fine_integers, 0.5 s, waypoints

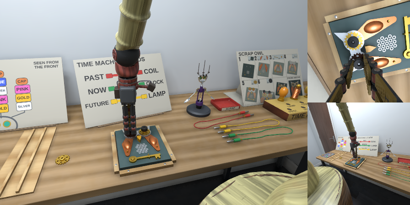R 605 -34 62, 0 0 -100, -87 49 0, 23. Base. Camera 63 215 463, 75 -49 -45, -54 -84 1
60500,-3426,6163,-15856,27112,-12,2348,0,0,0

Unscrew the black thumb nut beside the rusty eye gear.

60460,-3415,6161,-27785,14698,-10,1406,-4,-34,-2
